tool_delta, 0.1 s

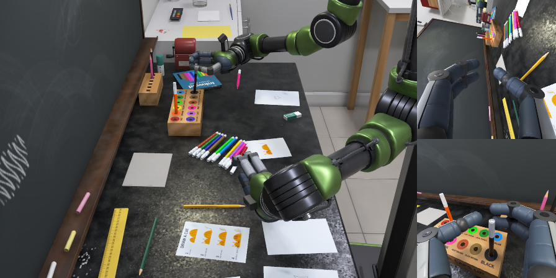R -66 594 1361, -94 3 -34, -34 -2 94, 12, tips 0 -15 128, 12 13 130, -12 14 130. L 62 577 782, -33 15 93, 12 99 -12, 22, tips 0 20 146, 12 -19 147, -12 -18 146. Base. Camera 734, -1 54 84, 100 2 0

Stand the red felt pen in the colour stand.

R500500500500500500513t500494501i500506501m500506501 L500500500500500500499t500499500i500500500m500500500 B500500500
